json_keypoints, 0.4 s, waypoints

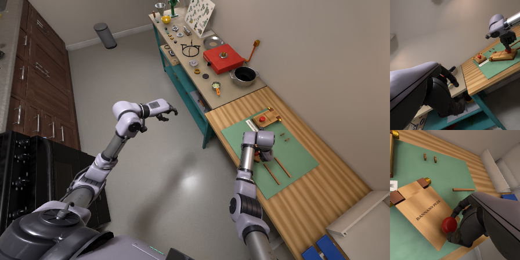R 556 -242 947, -6 25 -97, 7 -96 -25, 18, tips 13 23 124, 22 67 125, 5 45 63, -12 42 56, -28 40 51. L 499 275 1147, 28 -20 -94, -77 53 -34, 24, tips 15 -20 125, 23 -73 125, 5 -44 74, -11 -40 66, -27 -38 59. Base. Camera 217 24 1720, 40 17 -90, 38 -92 0
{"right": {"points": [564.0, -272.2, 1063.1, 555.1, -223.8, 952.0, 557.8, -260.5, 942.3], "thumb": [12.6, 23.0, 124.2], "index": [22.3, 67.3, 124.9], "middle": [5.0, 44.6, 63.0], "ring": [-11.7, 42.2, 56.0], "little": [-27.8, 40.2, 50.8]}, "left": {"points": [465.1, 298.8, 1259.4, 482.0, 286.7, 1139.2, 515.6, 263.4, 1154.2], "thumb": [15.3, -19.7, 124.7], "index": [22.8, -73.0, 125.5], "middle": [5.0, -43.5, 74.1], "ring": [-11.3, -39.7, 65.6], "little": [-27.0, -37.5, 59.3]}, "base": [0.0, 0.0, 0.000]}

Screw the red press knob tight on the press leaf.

{"right": {"points": [545.5, -268.2, 1063.9, 567.7, -224.3, 952.8, 546.8, -255.4, 943.0], "thumb": [12.3, 22.0, 124.2], "index": [22.3, 68.4, 125.0], "middle": [5.0, 44.5, 63.2], "ring": [-11.7, 42.3, 56.0], "little": [-27.3, 39.5, 51.4]}, "left": {"points": [465.8, 298.9, 1259.9, 482.5, 286.9, 1139.6, 516.5, 263.4, 1154.8], "thumb": [15.2, -19.7, 124.7], "index": [22.6, -73.1, 125.4], "middle": [5.0, -43.5, 74.3], "ring": [-11.4, -39.8, 65.5], "little": [-27.5, -38.2, 59.1]}}
